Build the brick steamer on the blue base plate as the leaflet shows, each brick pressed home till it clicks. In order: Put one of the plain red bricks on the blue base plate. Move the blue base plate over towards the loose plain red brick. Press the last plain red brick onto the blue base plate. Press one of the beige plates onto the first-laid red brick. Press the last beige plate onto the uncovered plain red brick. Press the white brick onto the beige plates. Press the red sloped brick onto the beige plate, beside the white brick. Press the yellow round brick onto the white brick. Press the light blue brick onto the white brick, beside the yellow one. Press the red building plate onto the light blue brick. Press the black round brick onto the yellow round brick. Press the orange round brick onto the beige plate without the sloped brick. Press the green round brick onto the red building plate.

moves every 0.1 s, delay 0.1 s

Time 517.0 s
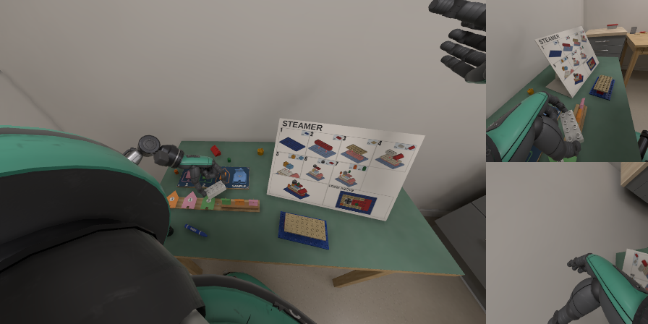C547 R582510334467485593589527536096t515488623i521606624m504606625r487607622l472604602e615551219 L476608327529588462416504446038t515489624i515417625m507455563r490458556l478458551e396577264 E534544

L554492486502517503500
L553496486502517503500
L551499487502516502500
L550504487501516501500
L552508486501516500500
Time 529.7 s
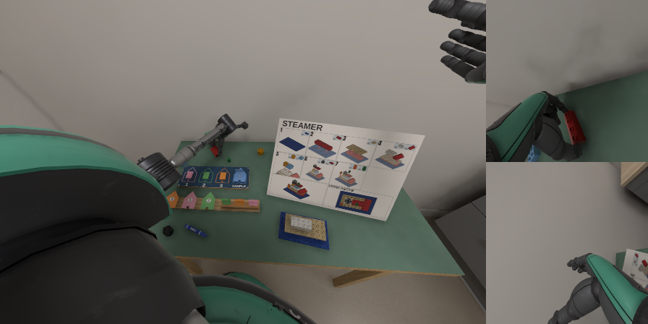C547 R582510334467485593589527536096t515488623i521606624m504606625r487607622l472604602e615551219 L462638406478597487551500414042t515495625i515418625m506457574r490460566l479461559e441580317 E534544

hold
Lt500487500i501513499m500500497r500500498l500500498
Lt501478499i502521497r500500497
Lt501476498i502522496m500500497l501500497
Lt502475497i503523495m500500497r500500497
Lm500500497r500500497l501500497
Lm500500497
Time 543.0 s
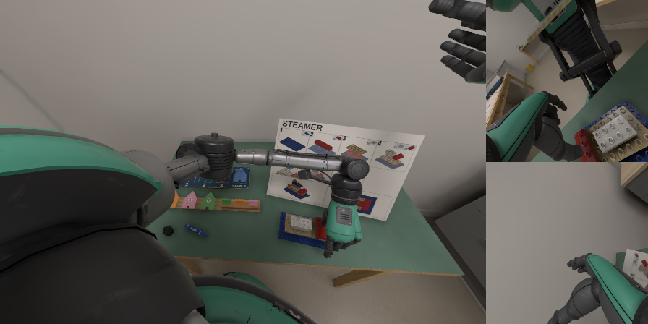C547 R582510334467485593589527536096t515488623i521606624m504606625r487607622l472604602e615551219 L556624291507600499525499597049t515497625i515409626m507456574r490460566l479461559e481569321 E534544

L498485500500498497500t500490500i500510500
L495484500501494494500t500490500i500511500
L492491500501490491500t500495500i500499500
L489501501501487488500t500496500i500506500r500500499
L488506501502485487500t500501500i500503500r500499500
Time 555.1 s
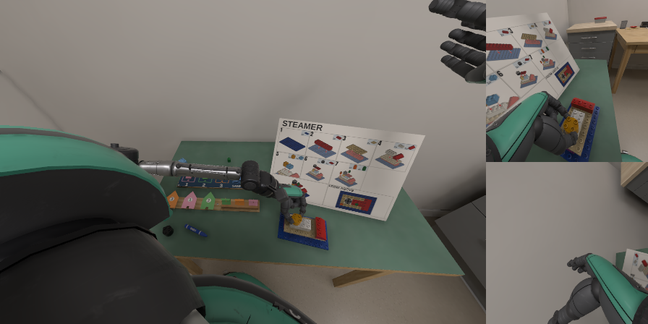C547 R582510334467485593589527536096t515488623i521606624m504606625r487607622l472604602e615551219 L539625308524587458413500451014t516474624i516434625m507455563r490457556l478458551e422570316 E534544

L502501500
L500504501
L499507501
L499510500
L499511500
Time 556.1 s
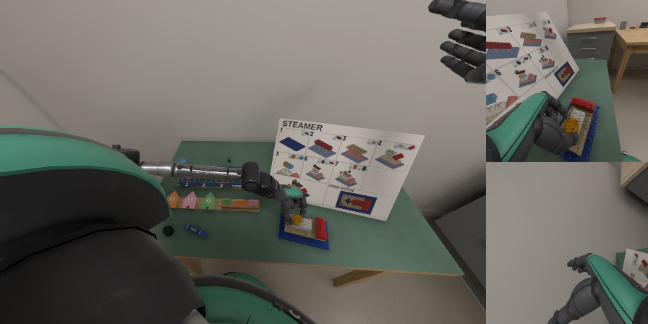C547 R582510334467485593589527536096t515488623i521606624m504606625r487607622l472604602e615551219 L540626308524587457413501451015t517475624i516435625m507455563r490457556l478458551e422571316 E534544

Lt501501500i501500500
Lt501501500i501499500
Lt501502500i500499500
Lt500502500i500498500
Lt500505500i500494500m500500502r500501501l500501501
Lt499504500i499493500m500501505r500501504l500500503
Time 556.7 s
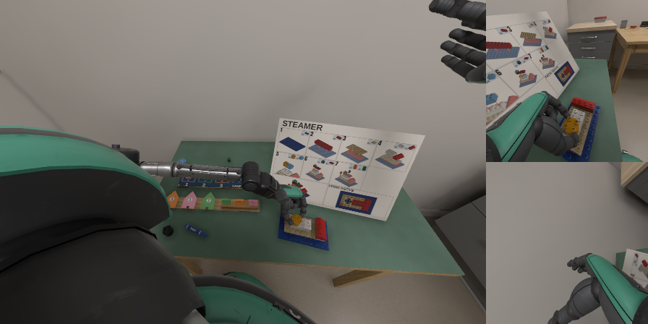C547 R582510334467485593589527536096t515488623i521606624m504606625r487607622l472604602e615551219 L539626308524587458413500451019t517478624i516432626m507455563r490457556l478458551e422571316 E534544

Lt499503500i499495500m500500506l500501504
Lt499501500m500500506r500501507l501502506
Lt499500500m500500506l501502503
Lt499500500r500501505l501500502
Lr500500502l500500502
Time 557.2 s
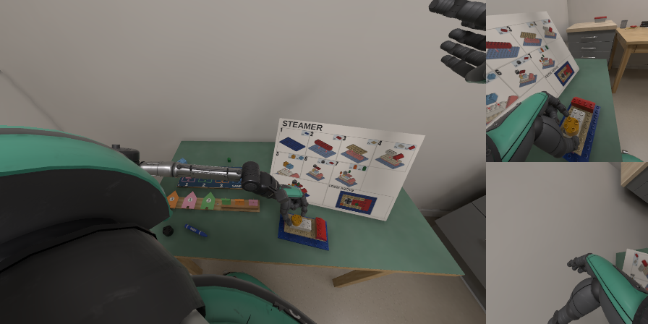C547 R582510334467485593589527536096t515488623i521606624m504606625r487607622l472604602e615551219 L539626308524587458413500451026t516482624i516425625m507456571r490459564l478460557e422571316 E534544

Lm499501501r500500501
hold
L500499500l501501501
L500493500
L501487500
L504485501
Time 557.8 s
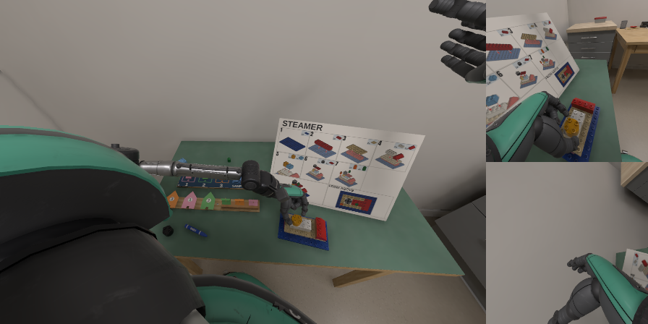C547 R582510334467485593589527536096t515488623i521606624m504606625r487607622l472604602e615551219 L539624308524587458413500451026t515482624i516425625m506457574r490460566l479461560e422570316 E534544

L507487503
L513493506
L516501508
L512505505
L505506502
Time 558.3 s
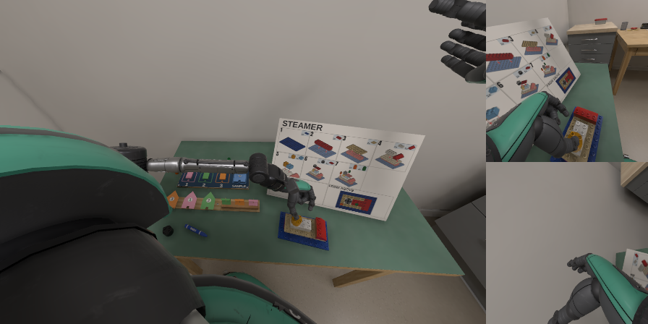C547 R582510334467485593589527536096t515488623i521606624m504606625r487607622l472604602e615551219 L545620310524587457413500451026t515482624i516425625m506457574r490460566l479461560e426571318 E534544

L500507501
L499507500
L499506500
L500509499
L500511499t498500500
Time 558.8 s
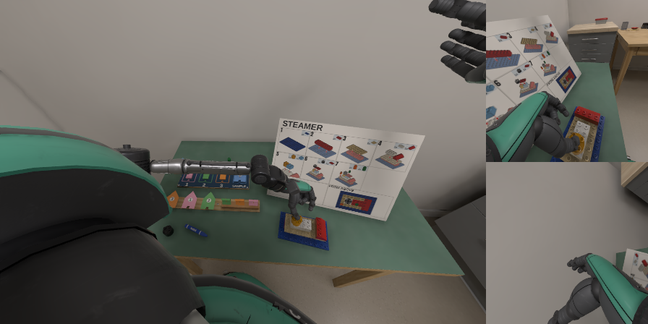C547 R582510334467485593589527536096t515488623i521606624m504606625r487607622l472604602e615551219 L546623311524587457413500451026t517482624i516425625m506457574r490460566l479461560e428573318 E534544

L500513498t497499500
L500513497t495498500
L499511496
L500500496t493497501
L498489496t492498501
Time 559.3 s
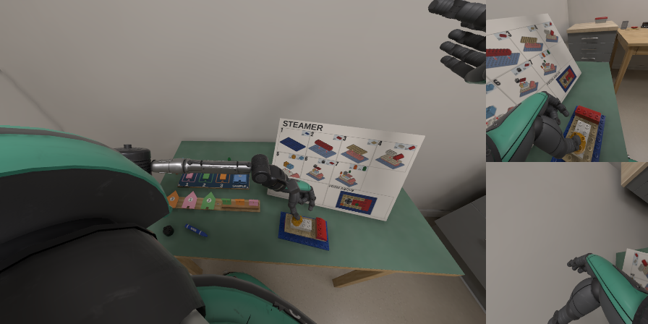C547 R582510334467485593589527536096t515488623i521606624m504606625r487607622l472604602e615552219 L546623311523587457413499451025t519481624i516425625m506457574r490460566l479461560e428573318 E534544

L485487492
L472491486t500501500e473482496
L478497488t503501500
L491499495
hold
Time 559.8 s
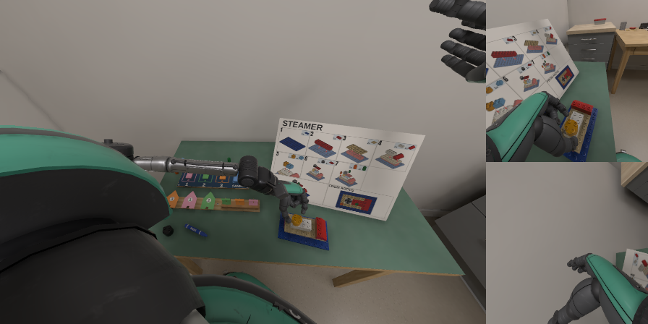C547 R582510334466485593589527536096t515488623i521606624m504606625r487607622l472604602e615551219 L538619306524587458413500451025t514481625i516425625m506457574r490460566l479461560e420567317 E534544

hold
hold
L500500500
L498494502t500503500i499497500
L497483505499500499500
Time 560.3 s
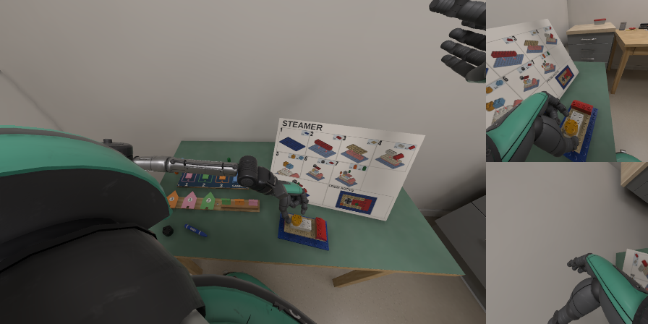C547 R582510334467485593589527536096t515488623i521606624m504606625r487607622l472604602e615551219 L537619307524587457413500451025t515481625i516425625m506457574r490460566l479461560e420567317 E534544

L491476515495499496500
L482475529491498491500i500499500
L475479541489496488500
L472484545489496487500e476483487
L470489546490497488500e481495485
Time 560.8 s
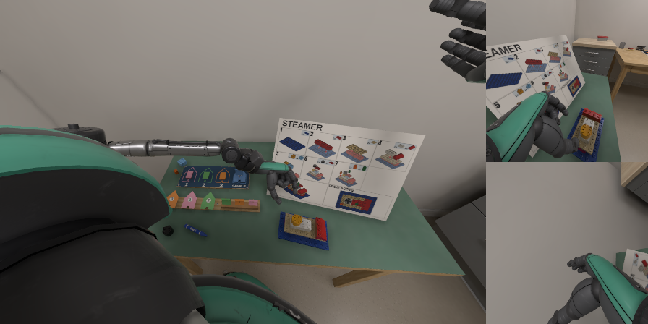C547 R582510334467485593589527536096t515488623i521606624m504606625r487607622l472604602e615551219 L529607320537577448415505447029t514484625i515422626m506457574r490460566l479461560e411556316 E534544

L467493545492498489500e486498487
L465495544495499490500
L464497543498500492500
L462501541500500494500
L461504539501501496500
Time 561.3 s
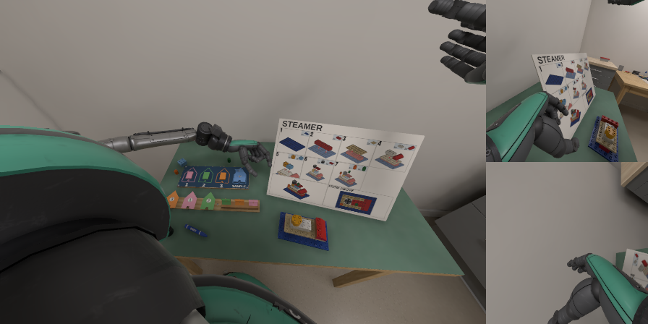C547 R582510334467485593589527536096t515488623i521606624m504606625r487607622l472604602e615552219 L512604344550565443418515444029t514484625i515422626m506457574r490460566l479461560e404554310 E534544

L460506538503502497500
L460508537505503498500
L459510535506503500500
L459511535507503501500e510508506
L458511533508503501500e511507508
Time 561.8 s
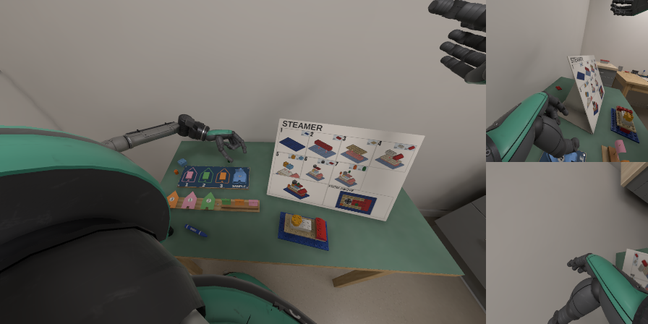C547 R582510334467485593589527536096t515488623i521606624m504606625r487607622l472604602e615552219 L490608364551567446417522449029t514484625i515422626m506457574r490460566l479461560e405559310 E534544

L457511531509502501500
L455512529508500503500
L454512527508499504500
L453512525508498505500
L451511522507495507500
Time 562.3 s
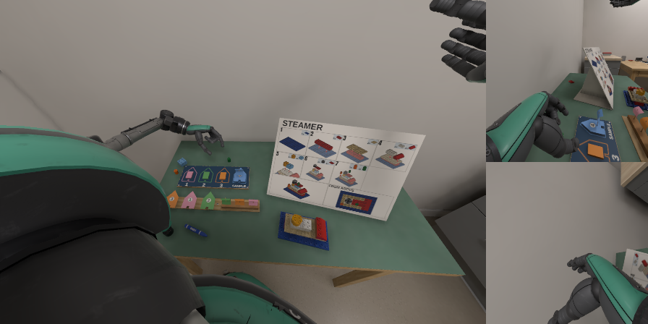C547 R582510334467485593589527536096t515488623i521606624m504606625r487607622l472604602e615551219 L466615381548576456416526453029t514484625i515422626m506457574r490460566l479461560e411562314 E534544

L450510518506493509500
L448510513506490511500
L450509508505488512500e479483490
L453507503502486513500
L457506499500486513500
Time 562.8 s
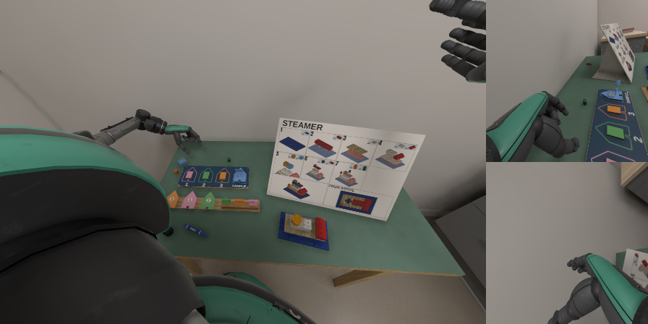C547 R582510334467485593589527536096t515488623i521606624m504606625r487607622l472604602e615551219 L439620389539588472421517441029t514484625i515422626m506457574r490460566l479461560e409558313 E534544

L461506497499486513500
L466507498499487511500
L474509498499489509500
L483508499499493506500
L492504499499497503500
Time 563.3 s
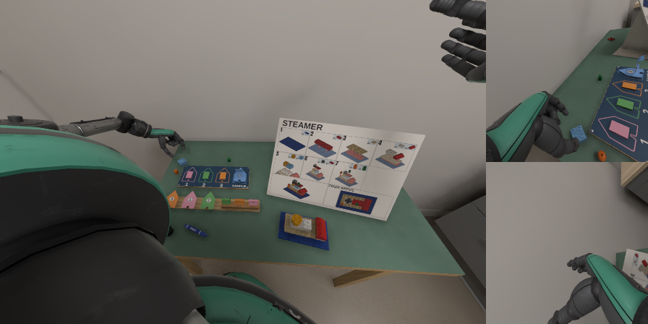C547 R582510334467485593589527536096t515488623i521606624m504606625r487607622l472604602e615551219 L420625388527594478435501424029t514484625i515422626m506457574r490460566l479461560e399546308 E534544

hold
hold
L504510498501501500500
L508520496501503500500
L508523496
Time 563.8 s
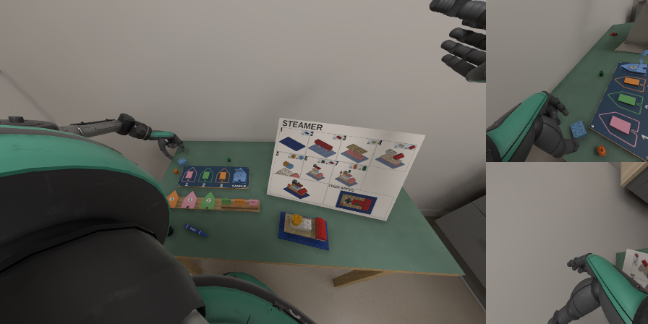C547 R582510334467485593589527536096t515488623i521606624m504606625r487607622l472604602e615551219 L420628388526594478435500424029t514484625i515422626m506457574r490460566l479461560e399546308 E534544

L505520498500502500500
L503516498
L501512499
hold
hold
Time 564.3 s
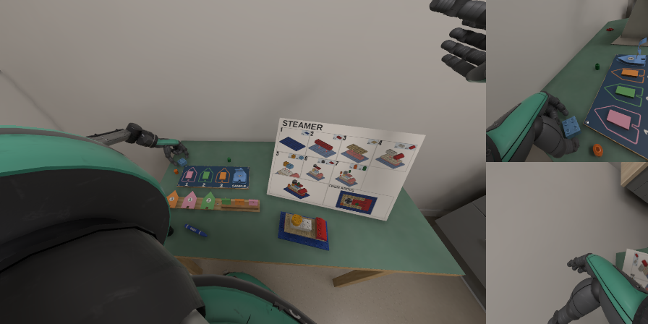C547 R582510334467485593589527536096t515488623i521606624m504606625r487607622l472604602e615551219 L422637387525594477433500426029t514484625i515422626m506457574r490460566l479461560e402555308 E534544

hold
L500500500t501494500i500505500
hold
Lt500494500i500505500
Lt500494500i500506500
Lt500495500
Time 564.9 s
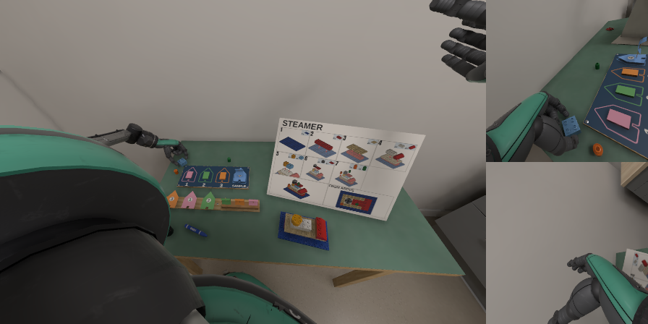C547 R582510334467485593589527536096t515488623i521606624m504606625r487607622l472604602e615551219 L422637387525594477433500426022t515479625i515426626m506457574r490460566l479461560e402556308 E534544

Lt500494500i500506500
Lt500494500i500506500
Lt500494499i500506499
Lt501486496i502514496m500499498r500500498l500499498
Lt502478492i503522492m501500497r500500497l501500497
Lt502477492i503523492m501500497l501500497
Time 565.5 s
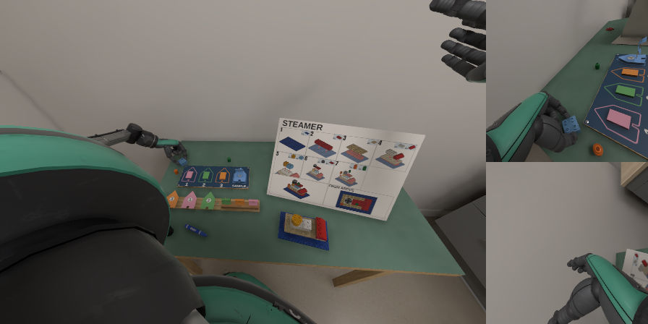C547 R582510334467485593589527536096t515488623i521606624m504606625r487607622l472604602e615551219 L422637387525594478433500426014t515474625i515432626m506457573r490460565l479461559e402556308 E534544

Lt502475492i503523493m500500497r500500497l501500497
Lm500500497r500500497
Lm500500497l500500498
Li504523492m500500497r500500497l500500498
L501496500
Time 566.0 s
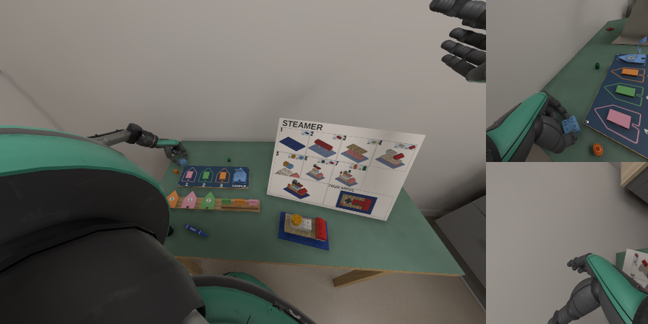C547 R582510334467485593589527536096t515488623i521606624m504606625r487607622l472604602e615551219 L422637387525594477433500426013t515473625i515432626m507457568r490460561l479461555e402556308 E534544

L501489500m500500497r500499497l500499498
L508480498499503500500
L520474496497508500500
L532470494496512499500m500499498r500499499l500499499
L541471492495515499500
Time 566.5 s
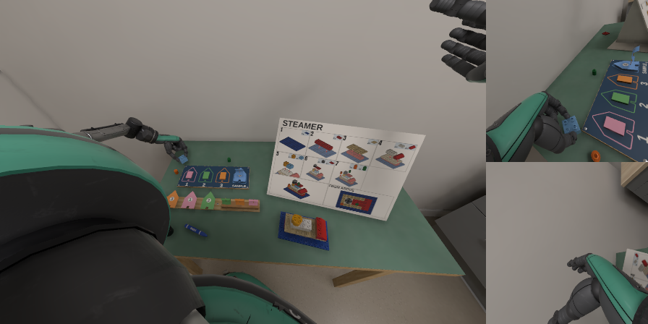C547 R582510334467485593589527536096t515488623i521606624m504606625r487607622l472604602e615551219 L426630386524594475429499429013t515473625i516433625m507457564r490459557l479460552e400550308 E534544

L547473490495517500500
L549475489495517500500r499499499l500499499
L550477486495515500500
L550480484496511501500
L550482482497508501500
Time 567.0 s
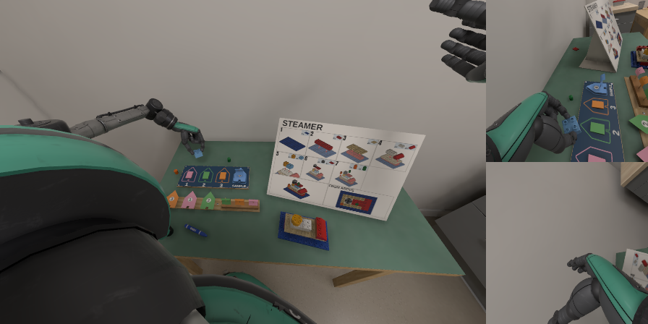C547 R582510334467485593589527536096t515488623i521606624m504606625r487607622l472604602e615551219 L450616380514591461412494453014t515473625i516433625m507456563r490458556l478458551e403549311 E534544

L550484479498505501500e502496503
L549486477499502501500
L548488475501498501500
L548491473501495501500
L547493471502493502500
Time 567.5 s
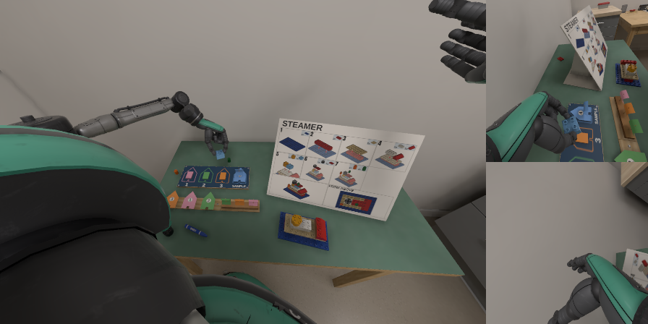C547 R582510334467485593589527536096t515488623i521606624m504606625r487607622l472604602e615551219 L476608368508590458409490460014t515473625i516433625m507456563r490458556l478458551e403548313 E534544

L546495469503490502500t504476492m500499500r500499500
L545496467503487502500
L544498466503486502500
L544500465503485501500
L543501465503484501500
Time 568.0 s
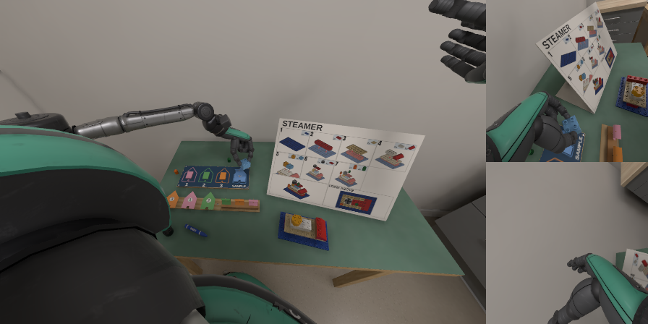C547 R582510334467485593589527536096t515488623i521606624m504606625r487607622l472604602e615551219 L501606351511593464419488443014t516473625i516433625m507455563r490457556l478458551e403547313 E534544

L542502464503484501500
L541504464503484500500
L540506463503484500500
L540507462503483499500
L539508461503483498500e541546498
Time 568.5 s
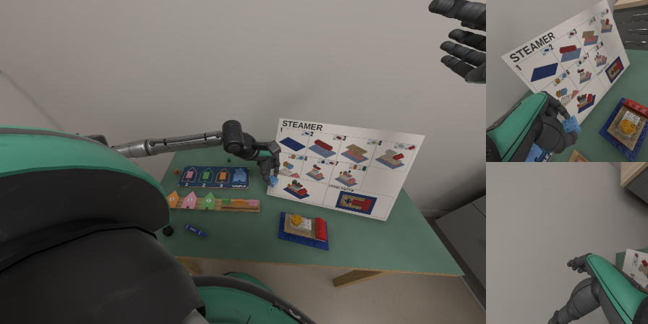C547 R582510334467485593589527536096t515488623i521606624m504606625r487607622l472604602e615551219 L524608332519594474438491422014t516473625i516433625m507455563r490457556l478458551e413563315 E534544

L536511460503483498500e544544492
L535513459503483497500e546543485
L531515461503484497500e543538480
L526518467503487497500e537531480
L518519477503491498500
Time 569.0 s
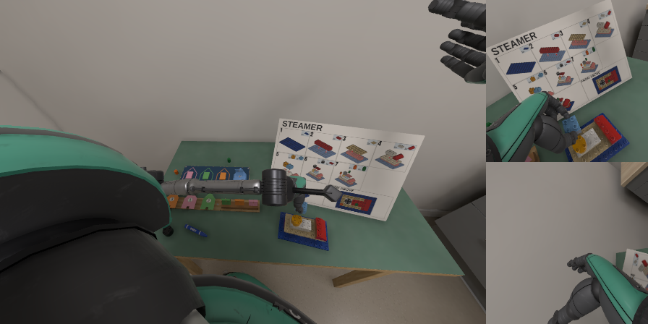C547 R582510334467485593589527536096t515488623i521606624m504606625r487607622l472604602e615552219 L543614311530594485465497406014t516473625i516433625m507455563r490457556l478458551e436587309 E534544

L509519489502495499500
L502513497
hold
hold
hold
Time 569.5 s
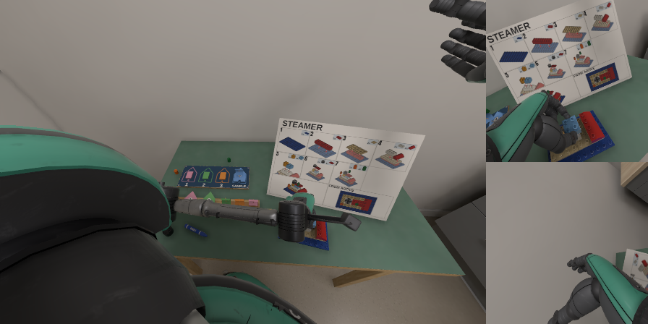C547 R582510334467485593589527536096t515488623i521606624m504606625r487607622l472604602e615551219 L548622305533594491473500404014t516473625i516433625m507455563r490457556l478458551e443593304 E534544

hold
L498502500
L496504499
L497505498
L499505499
L499503500
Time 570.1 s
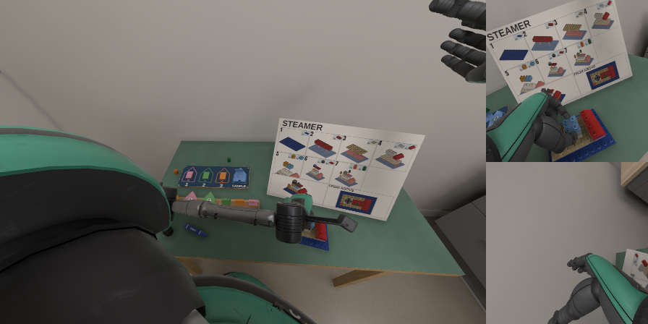C547 R582510334467485593589527536096t515488623i521606624m504606625r487607622l472604602e615551219 L547623304533594491473500404014t516473625i516433625m507455563r490457556l478458551e441593303 E534544

L498502501
L499502501t501476492
hold
hold
L499501499
hold
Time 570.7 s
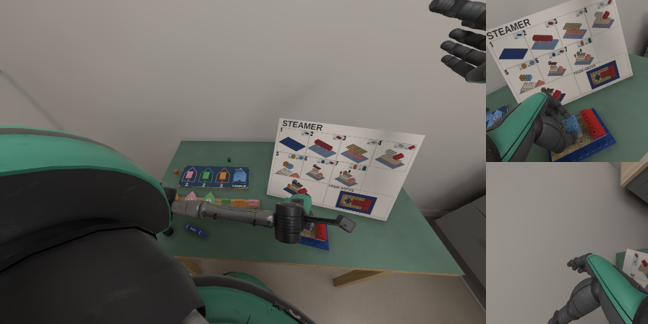C547 R582510334467485593589527536096t515488623i521606624m504606625r487607622l472604602e615551219 L547624305533594491473500404014t517473625i516433625m507455563r490457556l478458551e441593303 E534544

L500502500
L500505500
L500508500
L499511500
L499513500
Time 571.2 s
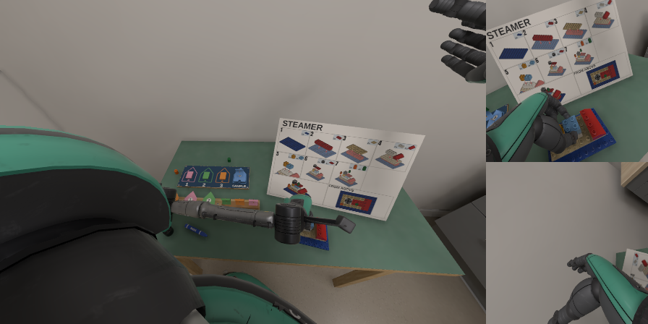C547 R582510334467485593589527536096t515488623i521606624m504606625r487607622l472604602e615551219 L547624305534594491473501404014t517473625i516433625m507455563r490457556l478458551e441593303 E534544

L500513500
hold
L499507500
L499502500t500481495i502517495
L500502500t500494499i501506499
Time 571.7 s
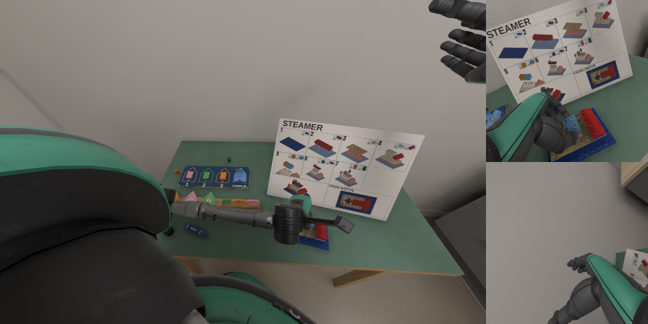C547 R582510334467485593589527536096t515488623i521606624m504606625r487607622l472604602e615551219 L547624305534594491473501404014t517473624i516433625m507455563r490457556l478458551e441593303 E534544

Lt500501500i500499500
Lt500501500
Lt500501500i500498500
Lt500502500i500498500
Lt500506500i500495500m500501502r500501501l500501501
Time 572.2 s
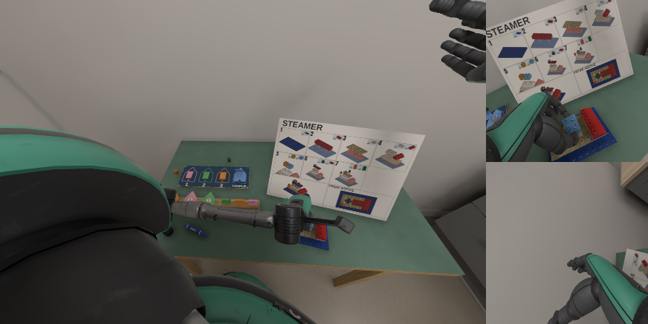C547 R582510334467485593589527536096t515488623i521606624m504606625r487607622l472604602e615551219 L547625305533594491473500404018t517476625i516431625m507455563r490457556l478458551e441593303 E534544

Lt499506499i500494500m500501505r500500503
Li499497500m500500506r500502506l501502505
Lt498501500i499499500m500500506r500501503l501501503
Lm500500505r500503504l501501506
Lm500501505r500502503
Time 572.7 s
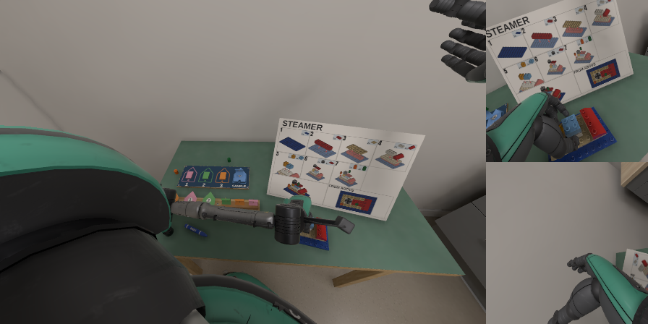C547 R582510334467485593589527536096t515488623i521606624m504606625r487607622l472604602e615551219 L547625304533594491473500404026t516482624i515425625m507455569r490459561l478460555e441593303 E534544

Lr500501503l500501504
Lr500500502
hold
L500499500r500499502
L500493500l501500500
L501488499500498500500
